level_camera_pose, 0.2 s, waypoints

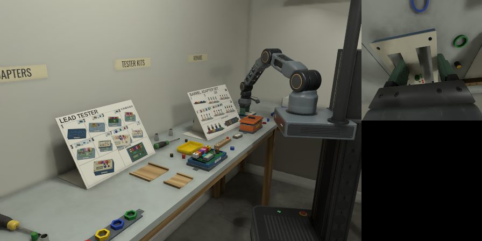R 468 488 1911, 0 100 0, -59 0 -81, 65. Base. Camera 540, 0 28 96, 100 1 0
R617622728500600500441500419065 B500500500

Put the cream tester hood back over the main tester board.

R619609720500600500441500419055
